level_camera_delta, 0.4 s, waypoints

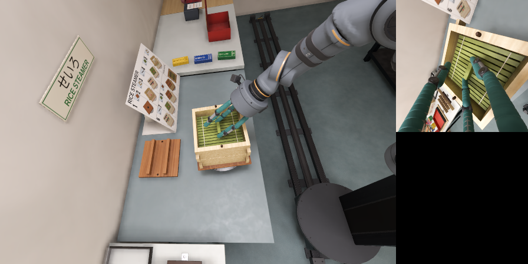R -25 574 364, -66 75 -5, 31 33 89, 58. Base. Camera 813, -13 85 51, 99 16 0

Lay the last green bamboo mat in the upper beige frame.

R501508500500500500490
